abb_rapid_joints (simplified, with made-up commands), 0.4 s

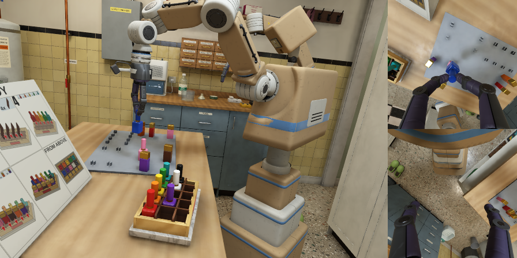R joints 162 -20 -115 72 -50 77 107, 279 50 1140, 0 0 -100, 0 100 0, 126, tips 0 -74 146, 0 74 147. L joints 5 137 -21 94 -69 45 -104, 241 603 1041, 1 0 -100, 96 -29 1, 10, tips 0 14 145, 0 -13 146. Torso joints 436. Base. Camera -418 1071 1223, 64 -72 -27, -73 -68 10
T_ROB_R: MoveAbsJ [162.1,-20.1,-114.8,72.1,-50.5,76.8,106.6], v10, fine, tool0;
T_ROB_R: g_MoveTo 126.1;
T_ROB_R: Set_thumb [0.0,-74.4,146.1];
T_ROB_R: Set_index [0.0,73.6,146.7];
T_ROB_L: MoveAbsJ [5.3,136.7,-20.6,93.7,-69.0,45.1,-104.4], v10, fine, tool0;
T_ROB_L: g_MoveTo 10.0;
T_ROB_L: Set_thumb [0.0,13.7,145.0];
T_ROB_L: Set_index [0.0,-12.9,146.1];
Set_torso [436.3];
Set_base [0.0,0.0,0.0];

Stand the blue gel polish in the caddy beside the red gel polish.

T_ROB_R: MoveAbsJ [162.1,-20.1,-114.9,72.1,-50.5,76.7,106.6], v10, fine, tool0;
T_ROB_L: MoveAbsJ [16.3,141.7,-39.3,89.9,-72.1,49.2,-121.5], v300, fine, tool0;
T_ROB_L: g_MoveTo 0.0;
T_ROB_L: Set_thumb [0.0,-0.9,138.2];
T_ROB_L: Set_index [0.0,10.4,134.6];
